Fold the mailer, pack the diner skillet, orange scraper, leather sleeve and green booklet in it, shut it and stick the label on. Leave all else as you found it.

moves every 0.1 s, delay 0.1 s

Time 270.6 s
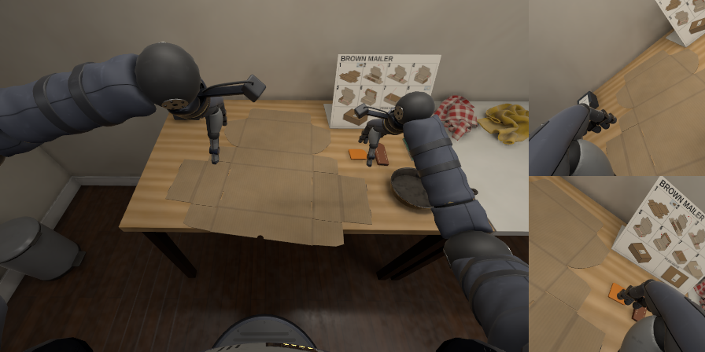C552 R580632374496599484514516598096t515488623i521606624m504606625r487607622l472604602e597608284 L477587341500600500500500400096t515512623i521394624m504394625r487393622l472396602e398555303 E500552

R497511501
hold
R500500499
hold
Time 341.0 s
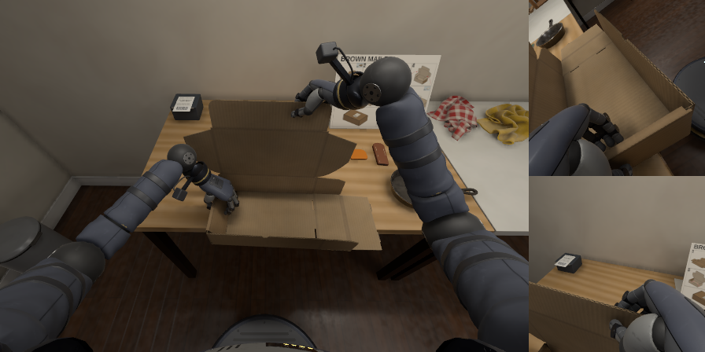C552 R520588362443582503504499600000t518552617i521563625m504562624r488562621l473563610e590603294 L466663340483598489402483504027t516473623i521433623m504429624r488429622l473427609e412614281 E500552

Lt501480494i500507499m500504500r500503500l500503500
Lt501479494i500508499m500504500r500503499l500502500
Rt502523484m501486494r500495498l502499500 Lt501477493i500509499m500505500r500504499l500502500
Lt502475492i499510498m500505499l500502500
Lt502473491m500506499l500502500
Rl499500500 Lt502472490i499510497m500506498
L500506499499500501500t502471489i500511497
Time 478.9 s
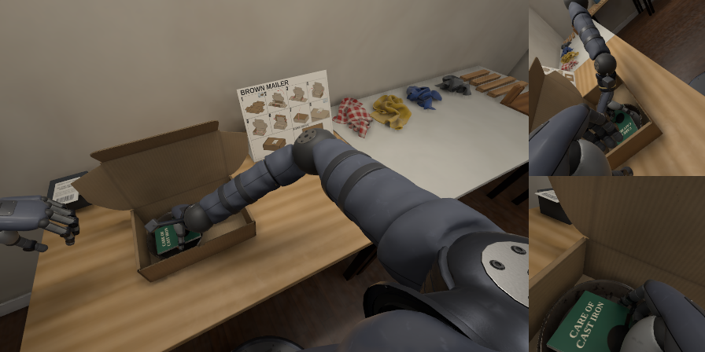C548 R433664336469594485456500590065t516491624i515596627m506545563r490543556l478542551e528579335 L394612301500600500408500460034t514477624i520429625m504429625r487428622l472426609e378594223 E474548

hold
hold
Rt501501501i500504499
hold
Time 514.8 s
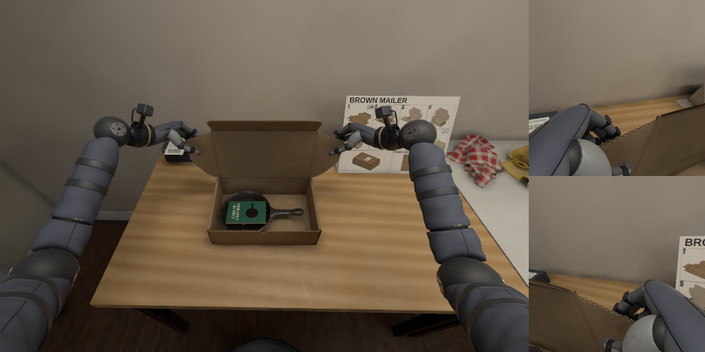C548 R553616380430572501500499600018t515530624i521563625m504563625r487562622l472565609e595612282 L451616381569572497494502400021t515472624i521436625m504436625r487437622l472435609e404607283 E500548

Rt500504500i500495500m500495500r500494500l500495500 Lt500497500i500505500m500504500r500505500l500506500
Rt500504500i500495500m500495500r500494500l500495500 Lt500497500i500505500m500504500r500505500l500506500
Rt500504500i500495500m500495500r500494500l500495500 Lt499497500i500505500m500504500r500505500l500506500
Rt500504500i500495500m500495500r500495500l500495500 Lt499497500i500505500m500504500r500505500l500505500
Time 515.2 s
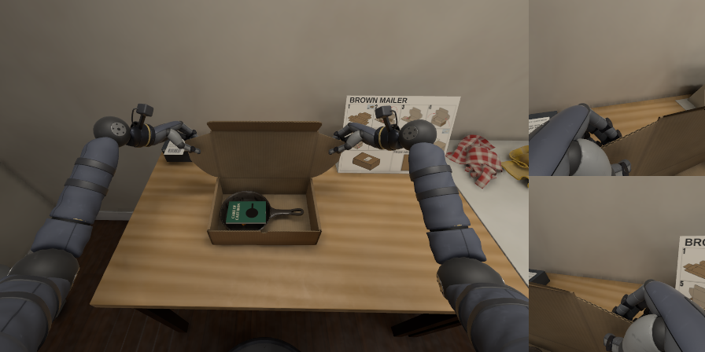C548 R553616380431572501500499600008t515535624i521557625m504557625r487555622l472559609e595612281 L451616381569572497494502400012t516468624i521442625m504441625r487443622l472443610e404607283 E500548

Rt500504500i500495500m500495500l500495500 Lt500496500i500505500m500504500r500505500
Rt500504500i500495500m500495500r501499499 Lt500496500i500505500m500504500
Rt500506498i500496498m500499499r501497499l501496500 Lt500496500i500504500m500504500
Rt502520492i499490495m500496497r501496498 Lt500496500m500504500
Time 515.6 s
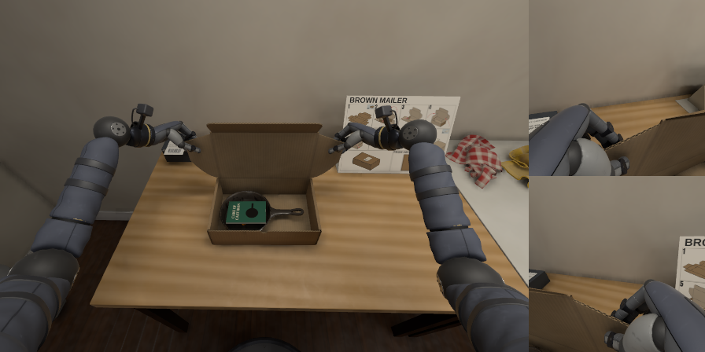C548 R553616380431572501500499600000t515537625i521553626m504552626r487552622l472553609e595612281 L451616381569572497494502400003t515464624i521448626m504446625r487449622l472447610e404607283 E500548

Rt504532483i498484491m500493495 Lt501494498i500505498m500501499r500504500l500503500
Rt505535480i498481490m501491495r501495498l500499500 Lt502480492i499512494m500503497
Rl500499500 Lt504468484i498519491m500507496
Rt503534481m501492496 Lt505466481i498519490m500507496r502506497
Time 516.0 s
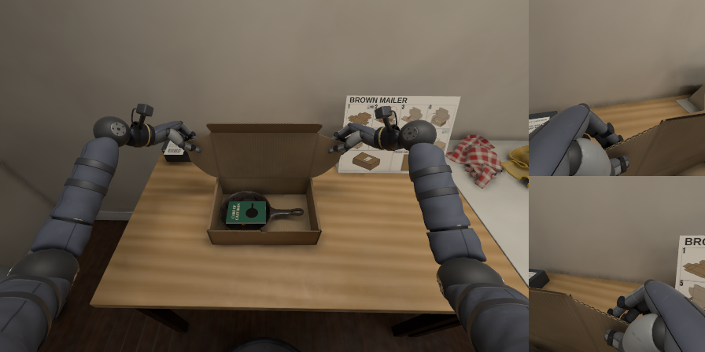C548 R553616380431572501500499600000t517540624i525552625m504552624r488551622l473551609e595612281 L451616381569572497494502400000t515462624i521449625m504449624r487450623l472450610e404607283 E500548

Rt504533482i495480490l500499500 Lt504466482i498521490m501507497r502508496l501501500
Li498522489m501508496
R500499500 Lr501506497
Lr501506497
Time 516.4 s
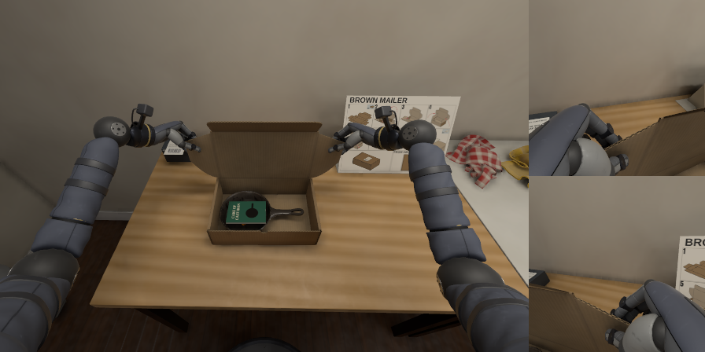C548 R553616380431572501500499600000t516540623i523552625m505552624r488551622l472549609e595612281 L451616381569572497494502400000t515461623i521449626m504450624r487451622l473451610e404608283 E500548

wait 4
R500499498500502500500 L500500498500498500500
R499499493500513500500 L500500494499488500500
R498500487500524500500e495521475 L501500489499478500500
R496500484500529500500e487525474 L502500485500474500500
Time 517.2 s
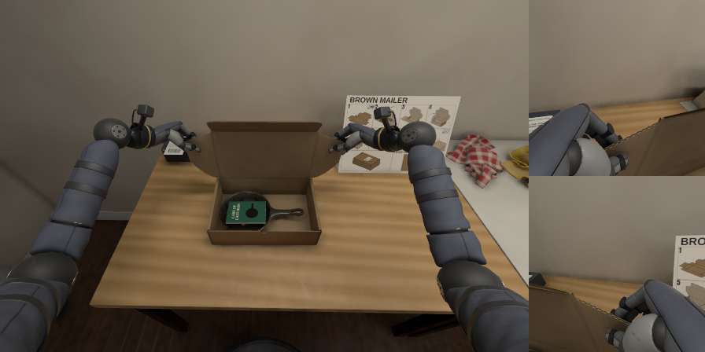C548 R552616378431572510513499599000t516540623i523552625m505552624r488551622l472550609e594617275 L451616380569572505507501400000t515461623i521449625m504450624r487451622l473451610e402611277 E500548

R495500485500530501500r501494497l501498499e479524478 L503500485500473500500e508521477
R493500486500530501500 L505501487500473500500i498521490m501507497r502508496l500502499
R491500487500530501500 L506501488500473499500
R490500488499531501500 L508500488499472499500
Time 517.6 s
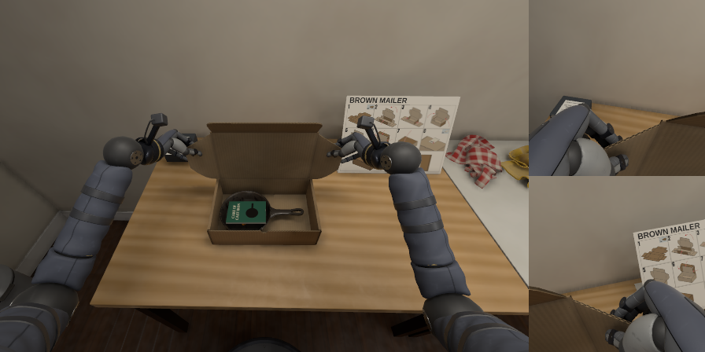C548 R551616374440572536550498587000t516540623i522552625m505552624r488552622l472549609e587625269 L452616376563572529540502409000t515461623i521450625m504449624r487450622l472451610e405618271 E500548

R488500488499531501500e471509501 L509501488499472499500
R487500490499531501500l503499499e486500509 L510501489500472500500
R487500492500531501500e489494518 L511501490499472500500
R486500494500531500500e485491524 L512500492499472499500e539507508
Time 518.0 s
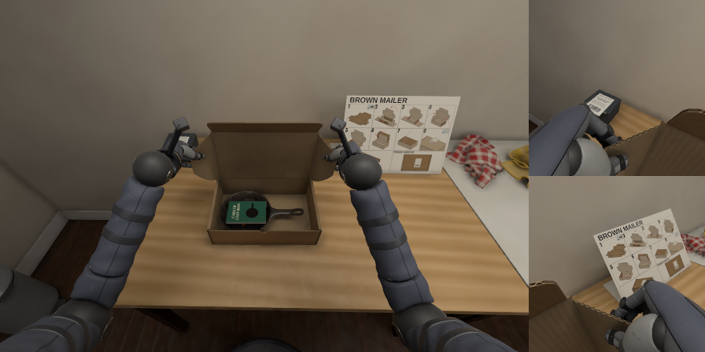C548 R548616370462571559583499555000t516540623i522552625m505552624r488552622l472549609e575629268 L454616371547571553574502433000t515462624i521450626m505450624r487451622l472451609e420626268 E500548

R485500495500531500500e472491525 L513500493499472499500e529499515
R484500497500531501500e458492523 L514501494499472500500l502501499e522493522
R484500498499529501500e455491520 L514501495499472500500e527492524
R490500499499518500500 L514500497499472499500e537492521
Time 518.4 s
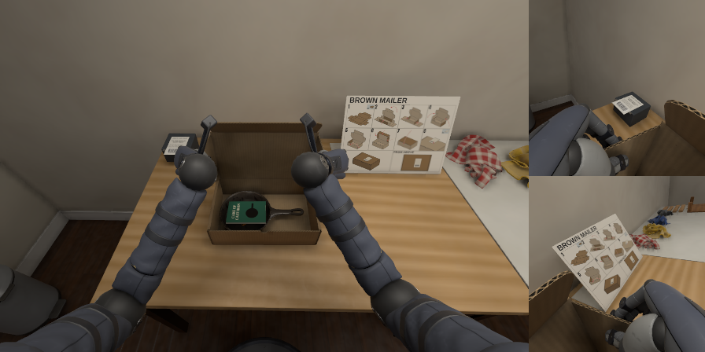C548 R543616368491571570599500513000t516540624i522551625m505552624r488552622l472550609e564625277 L459616369522571567595501468000t515462624i521450626m505450624r487451622l472451609e433627274 E500548

R498499500500505500500t505534482m500492496l503499499 L514500498500474499500
R506500501500490501500 L510500498500484500500
R512500502500478500500 L503500499499496500500
R513500503500472500500t506534482r500494497l502500500 L495500501499511500500i498520490l501500500
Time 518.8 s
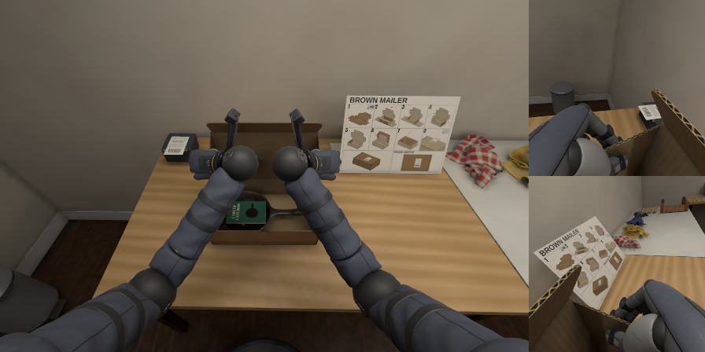C548 R541616368497571570600500504000t516540624i522551625m504552624r488552622l473550609e559624279 L463616368498571571600501502000t515462624i521450625m505450624r487451622l473451609e446624280 E500548

R513500504500471500500t504526488i497485493m500494497r500496498e546502484 L489500502500523500500
R512500504500473500500t501509497i499495498m500498499r500499499l501500500e545498486 L486500503500528499500
R511500504500475500500t500499500i500501500m500501500r500501500l499501500e540495488 L486500504500529499500t502474489i498515493m500505497r502506497
R508500504500480500500t500498500i500502500m500502500r500503500l499502500e531494490 L488500505500527500500t501491497i499505498m500502499r501502499
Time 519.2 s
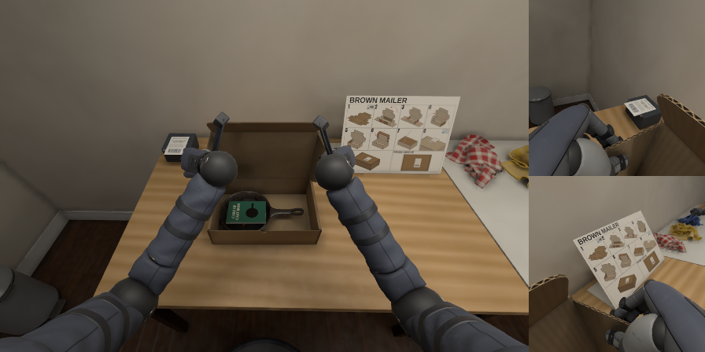C548 R546616370470571563590499544000t516539624i523552625m504552624r487551622l474551609e578626273 L460616369517571568597501475000t515462624i521450626m505450624r487451622l474451609e435626276 E500548

R506500503500484500500t500497500i500502500m500503500r500504500l499504500 L490500505500524500500t500501500i499499500m500499500r500499500l500499500
R506500503500486500500t500496500i500503500m500504500r501505500l499504500 L492499504500520500500t499502499i498498500m500497500r499497500l500498500
R506500504500487500500i500505499m500505500r501507500l500507500 L494500504501515500500t499503499i500497500m500496500r499496500l500496500e473493495
R506500504500487500500t500489500i499514499m500512500r501509500l500511501 L495500504501513500500t500503500i500496500m500496500r500495500l500495500e477492497
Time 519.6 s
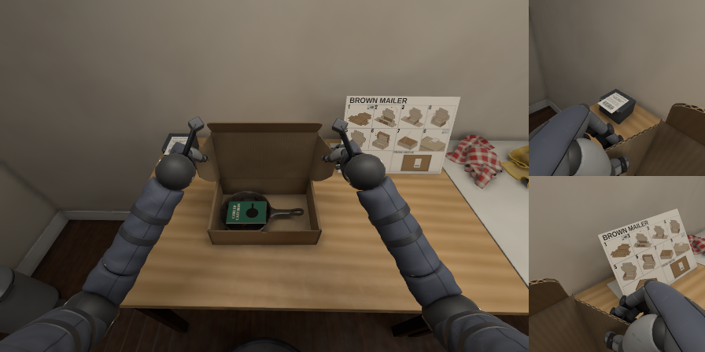C548 R548616371455571554576499566005t516536624i523556626m504555625r488556621l473554609e590623270 L456616370540572557581501442001t516464624i522448626m505448624r487450622l474450609e419624271 E500548

R508496502500487500500t499485500i499518500m500514500r500512500l500518501 L495500504500513500500t500505501i500490500m500494501r500489500l498490500
R515487496500487500500i498514500m500514500r500510500l500513501 L494499504500513500500t500512501i499485499m500486501r501487500l499484501
R521477490500487500500r499510500l500510500 L492496502500513500500t500515500i499482499m499486500r501485500l499480501
R523472487500487500500i499501500m500504501r499507500l500506499 L486486496500513500500t500510500m499486500l500485500
